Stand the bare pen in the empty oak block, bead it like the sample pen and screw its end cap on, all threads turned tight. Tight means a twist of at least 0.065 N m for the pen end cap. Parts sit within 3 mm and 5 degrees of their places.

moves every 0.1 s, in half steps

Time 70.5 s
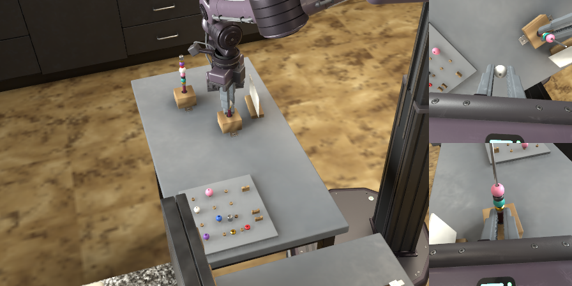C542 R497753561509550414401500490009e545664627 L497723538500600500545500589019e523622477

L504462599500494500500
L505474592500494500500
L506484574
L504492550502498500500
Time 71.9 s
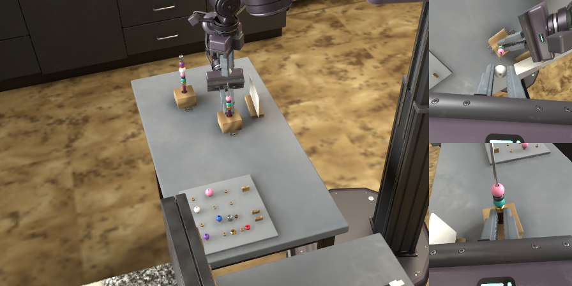C542 R497753561509550414401500490009e545664627 L497717561500600500541500591019e520622495

L502528500
L502528500e502506510
L502522498e501506508
L502516500e502512510
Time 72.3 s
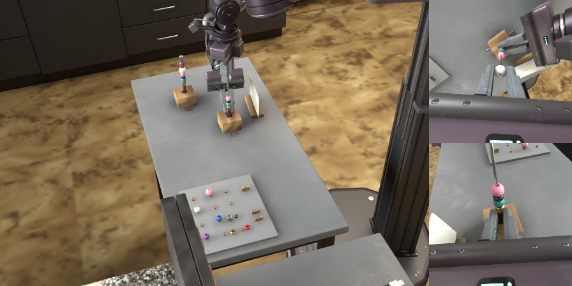C542 R497753561509550414401500490009e545664627 L497723561500600500541500591019e520625497

L504514499e501508508
hold
hold
hold
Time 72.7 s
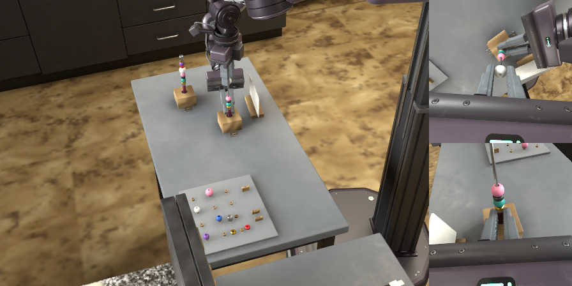C542 R497753561509550414401500490009e545664627 L497725561500600500541500591019e520625497

L504512499
L504526499
L502536500
L502540500
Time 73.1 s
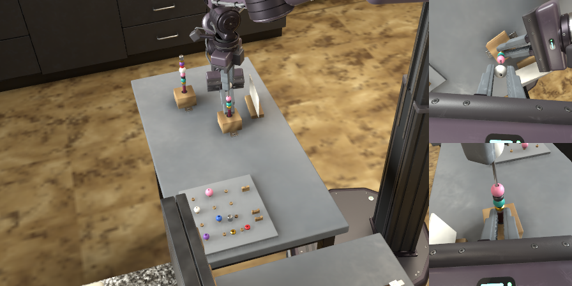C542 R497753561509550414401500490009e545664627 L497730561500600500541500591019e521628499

L502536500
L502526500500500502511
L502514500
hold
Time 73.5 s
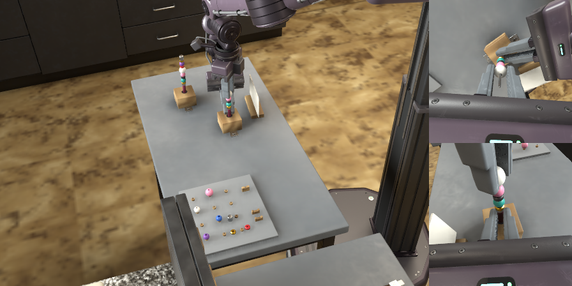C542 R497753561509550414401500490009e545664627 L497736561500600500541500591019e522632501

hold
hold
hold
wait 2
L519490491
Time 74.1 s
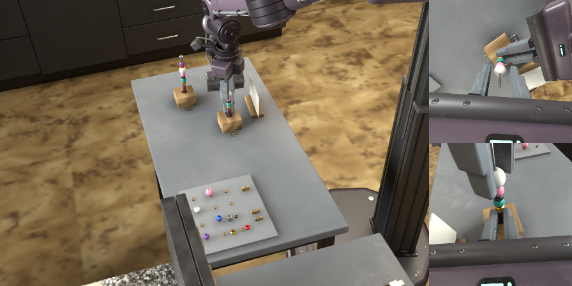C542 R497753561509550414401500490009e545664627 L497736561500600500541500591030e522632501

L533484480500498500494
L535482456500494500500
L529484428500488500500e503488431
L518490410500482500500e509486417
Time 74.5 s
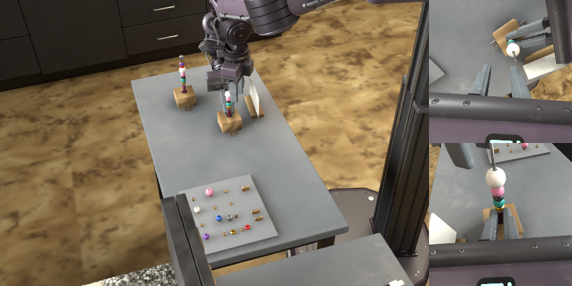C542 R497753561509549414401500490009e545664627 L503733552499600500536500593028e522630488

L510498401500478498500e518494414
L506506400500478500500e525496417
L504514400500478500500e528496424
L504522402500478500500e531500430
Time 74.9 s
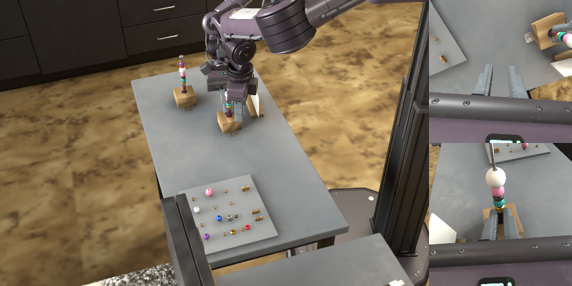C542 R497753561509550414401500490009e544663626 L505734530500600500520500598024e528628469

L506524402500478500500e534500436
L506524402500478500500
L504524402500478500500
L504524402500478500500
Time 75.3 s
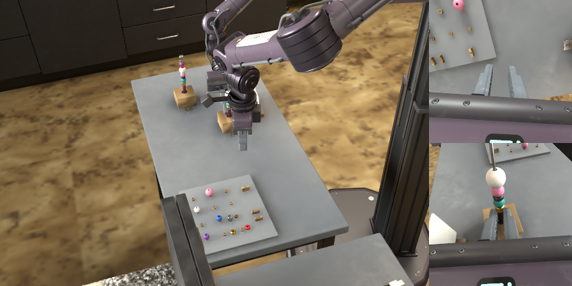C542 R497753561509550414401500490009e544664627 L505740508500600500503500600024e537628454

L502524402500478500500
L505524404500478500500e533496464
L505522406500478500500
L503522404498478500500
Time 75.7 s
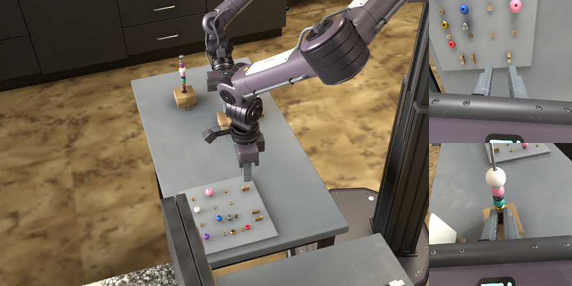C542 R497753561509550414401500490009e545664627 L506746486500600501485499599024e546627445

L505524404498478500500
L503522408500478500500
L505522420500480500500e516502489
L504526449500486502500e500510502
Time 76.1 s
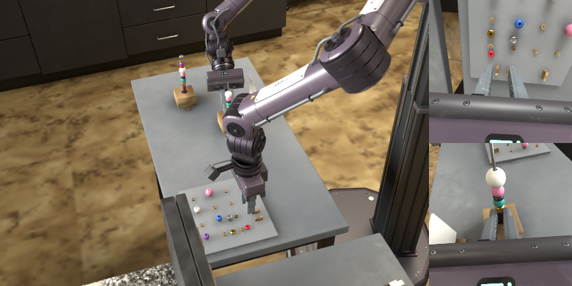C542 R497753561509550414401500490009e544664627 L506751465500600500469500595024e552628440

L502528477500490500500
L503516493500494500500
hold
L502498502
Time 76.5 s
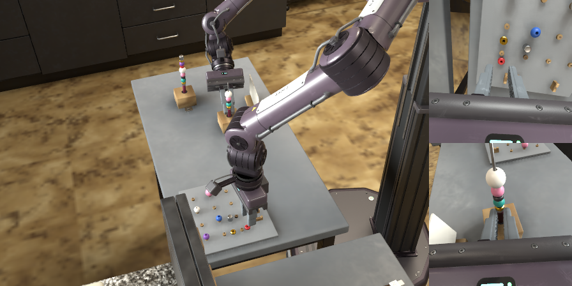C542 R497753561509550414401500490009e544664627 L506755462500600501464499593024e552630440

hold
L502500502
L502508502
L501518504
L501524504
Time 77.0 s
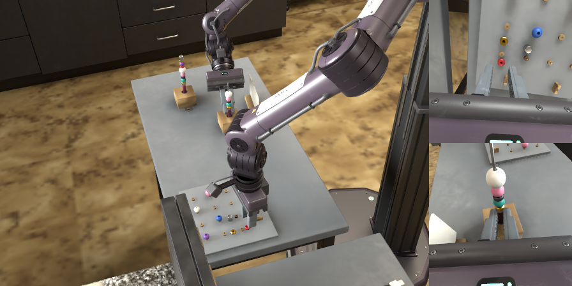C542 R497753561509550414401500490009e544664627 L506758462500600501464500593024e551631442

L500526502
L502524500
L502518502
L502510502
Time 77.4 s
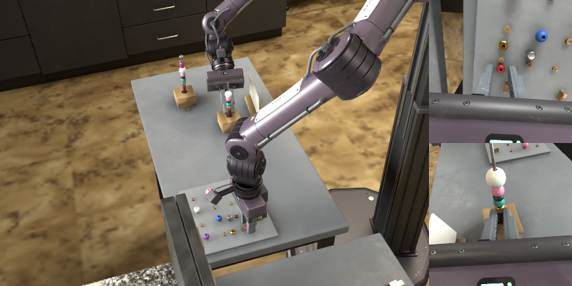C542 R497753561509550414401500490009e544664627 L506764462500600501464499593024e550635444

hold
hold
L503498504498500500476
L502498502
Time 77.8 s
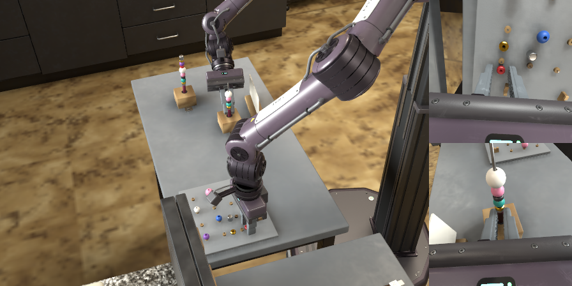C542 R497753561509550414401500490009e544664627 L506764462500600500464500593024e550635445

L502496502500500500500
hold
L502498502
hold
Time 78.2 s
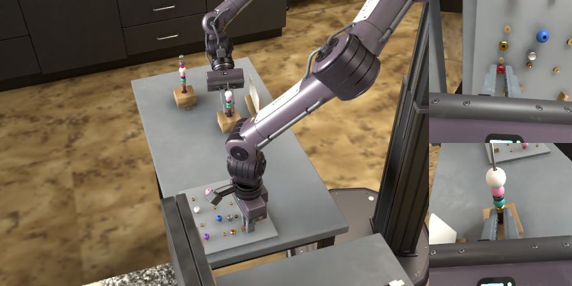C542 R497753561509550414401500490009e544664627 L506764462500600500464500593012e550635444

hold
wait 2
L502480502
L501458508
L499446533500508500500e496470490
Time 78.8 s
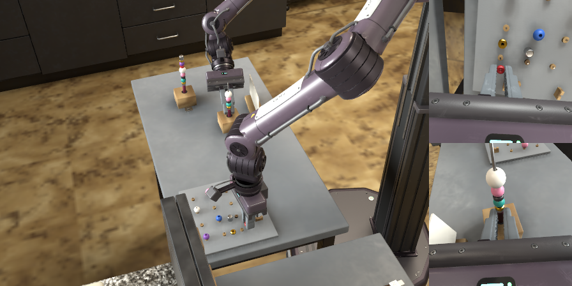C542 R497753561509550414401500490009e544664627 L506760463500600500464500593012e551633442

L498446565500516500500e484476503
L495450584500518500500e474486514
L493454594500520500500
L493456596500522500500
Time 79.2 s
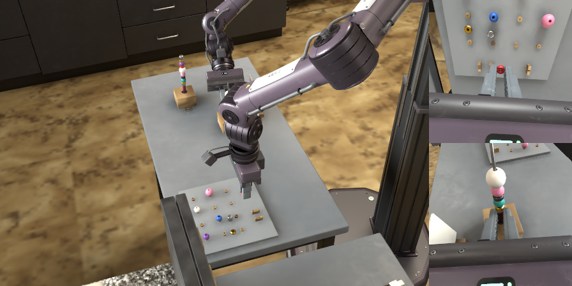C542 R497753561509550414401500490009e544664627 L505749480500600500478500597012e547628444

L495456596500522500500
L493456596500522500500e456496542
L495458596500522500500e453490546
L493458594500522500500
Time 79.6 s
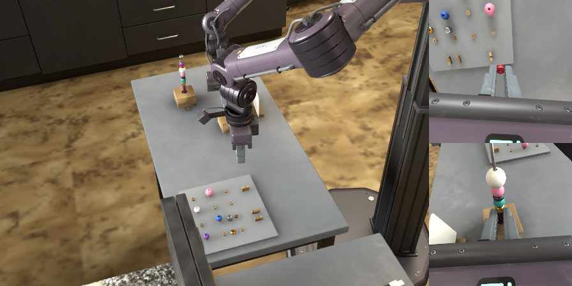C542 R497753561509550414401500490009e544664627 L503739501500600500495500600012e539627451

L495458594500522500500
L495456596500522500500
L495456596500522500500
L493456596500522500500e457488572
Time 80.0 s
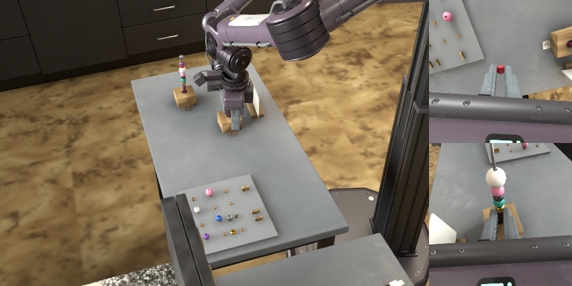C542 R497753561509550414401500490009e544664626 L501730522500600500512500599012e530626463

L493458594500522500500e460482576
L493460594500522500500
L495464596500522500500
L495470596500522500500
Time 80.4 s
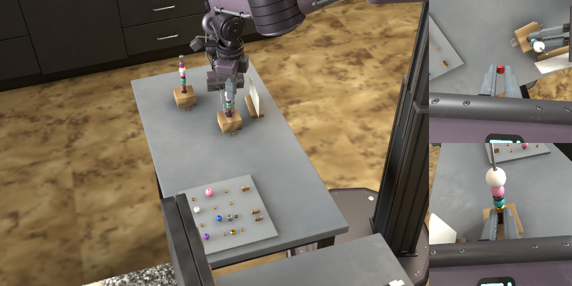C542 R497753561509550414401500490009e544664626 L499721544500600500529500596012e522623480

L496478590500520500500
L497488567500514500500
L497494545500510502500
L501496520
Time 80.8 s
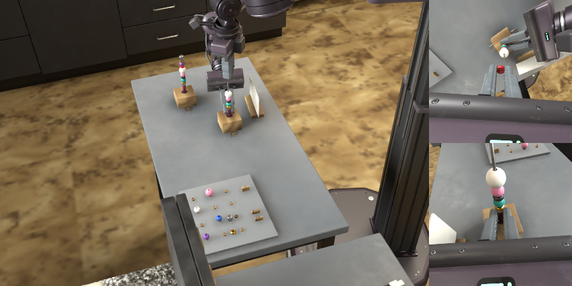C542 R497753561509549414401500490009e544664626 L498718560500600500540500592012e520622495

L503498504
hold
hold
L504514497
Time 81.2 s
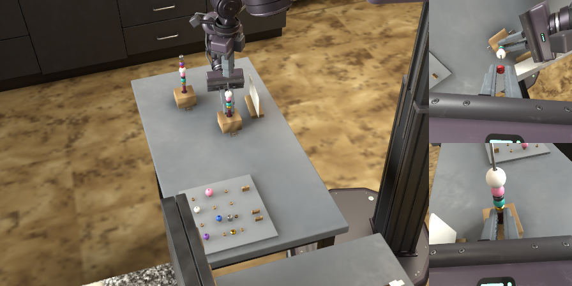C542 R497753561509550414401500490009e544664627 L498718560499600500540500591012e520622495

L504528499e502510510
L502528500e500506514
L502522500500500500500e502510510
L504516499
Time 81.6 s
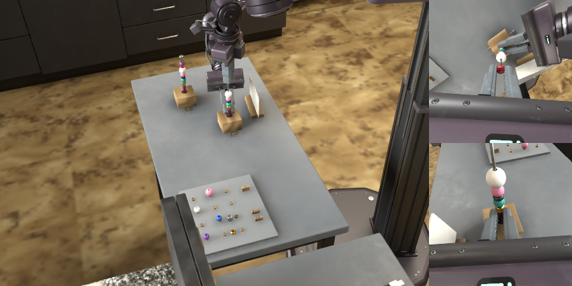C542 R497753561509550414401500490009e545664627 L498724561500600500541500591012e520624497

L504512499
L502506498
hold
hold
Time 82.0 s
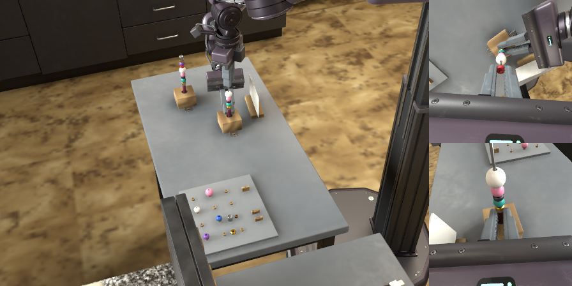C542 R497753561509550414401500490009e545664627 L498726561500600500541500591012e520626497

hold
L502512500
L502526500
L502530502
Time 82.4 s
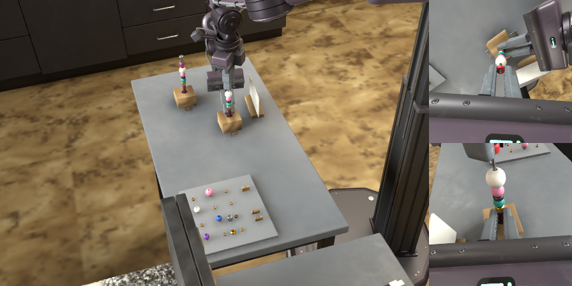C542 R497753561509550414401500490009e545664627 L498730561500600500541500591012e521627498

L502526500500500500511
L502514500
hold
hold
